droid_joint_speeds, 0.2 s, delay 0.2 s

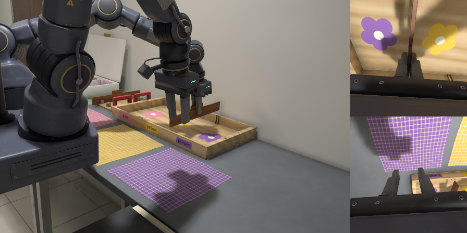R joints -5 -1 -26 134 -28 32 -1, 313 -321 953, 20 0 -98, -1 100 0, 36. L joints -31 79 6 45 -34 61 48, 602 -141 871, 20 0 -98, 0 100 0, 5. Torso joints 532. Base. Camera -217 -819 1192, 68 66 -31, 71 -70 6

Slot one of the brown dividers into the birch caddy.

[0.00, 0.00, 0.00, 0.00, 0.00, 0.00, 0.00, 0.67, 0.02, 0.07, -0.02, -0.04, 0.00, -0.03, 0.03, 1.00, 0.000, 0.000, 0.000, 0.00]
